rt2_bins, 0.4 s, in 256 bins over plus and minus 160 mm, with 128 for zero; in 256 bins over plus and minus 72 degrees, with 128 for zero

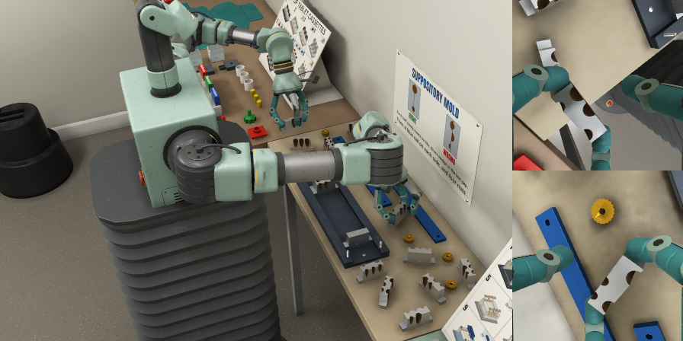R 555 -111 65, 23 -35 -91, -48 77 -42, 54, tips 0 -31 145, 33 15 146, -34 16 146. L 408 324 124, 0 -42 -91, 0 -91 42, 53, tips 0 31 145, 34 -15 146, -33 -15 146. Base. Camera -49 -1193 1164, 16 78 -61, 96 -28 -10

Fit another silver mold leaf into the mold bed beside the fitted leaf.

0 111 153 152 128 128 168 185 128 128 128 128 128 128 128 128 128 128 128 128 128 128 128 185 128 128 128 128 128 128 128 128 128 128 128 128
